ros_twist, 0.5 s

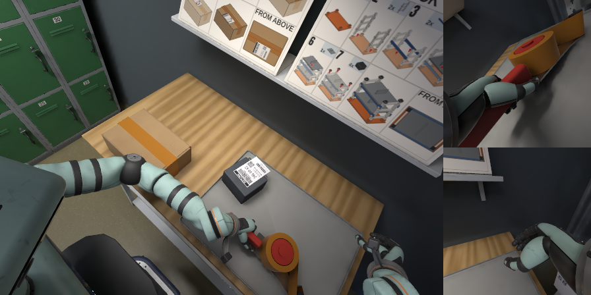R 597 -440 237, 48 47 -74, 70 -71 0, 26, tips 13 20 104, 17 59 105, 3 59 105. L 467 -203 29, 3 -12 -99, -90 43 -8, 0, tips 67 -40 85, 16 -27 71, 5 -26 67. Base. Camera 214 -205 793, 50 30 -82, 64 -76 11

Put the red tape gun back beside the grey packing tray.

right_twist: {linear: {x: 0.000, y: 0.000, z: 0.000}, angular: {x: 0.00, y: 0.00, z: 0.00}}
right_gripper: {position: 0.026}
right_thumb: {thumb_x: 0.000, thumb_y: 0.000, thumb_z: 0.000}
right_index: {index_x: 0.000, index_y: 0.000, index_z: 0.000}
right_middle: {middle_x: 0.000, middle_y: 0.000, middle_z: 0.000}
left_twist: {linear: {x: -0.001, y: 0.000, z: -0.009}, angular: {x: 0.00, y: -0.01, z: 0.00}}
left_gripper: {position: 0.000}
left_thumb: {thumb_x: 0.007, thumb_y: 0.020, thumb_z: 0.007}
left_index: {index_x: -0.001, index_y: -0.002, index_z: 0.011}
left_middle: {middle_x: 0.000, middle_y: -0.003, middle_z: 0.012}
cmd_vel: {linear: {x: 0.000, y: 0.000}, angular: {z: 0.000}}
